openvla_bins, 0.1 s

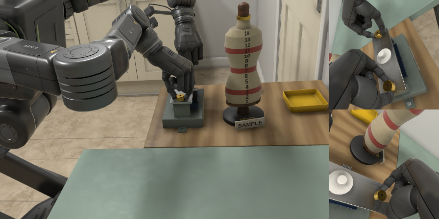R 42 -39 940, 10 87 48, 95 5 -30, 8, tips 15 30 124, 15 63 125, 7 43 73, -10 40 65, -21 39 59. L 61 -116 1073, 11 87 48, -5 -48 88, 9, tips 14 -29 124, 15 -62 125, 7 -43 73, -10 -41 65, -21 -39 59. Base. Camera 518, -10 -87 -48

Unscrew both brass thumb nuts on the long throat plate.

128 128 128 125 104 115 0 128 128 128 128 128 128 128 128 127 128 128 127 128 128 127 128 128 128 126 105 115 0 128 129 128 128 128 128 128 128 127 128 128 127 128 128 127 128 128 128
